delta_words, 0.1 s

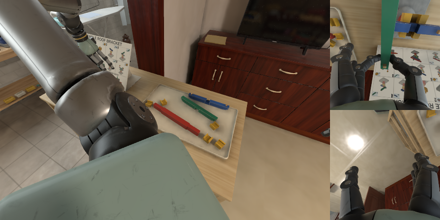R 494 306 136, 0 100 0, -42 0 91, 126, tips 0 -75 145, 23 74 147, 0 74 147, -23 74 147. L -360 377 655, 11 99 11, -88 5 47, 13, tips 0 17 144, 23 -77 145, 0 -14 145, -23 -78 145. Base. Head 65 48. Camera 599, 0 75 67, 100 0 0

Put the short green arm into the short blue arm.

R right 0 tipaway 0 L left 37 down 2 away 11 tipaway 0 close 13t500478490i500500500m500533480r500499500 B500500500
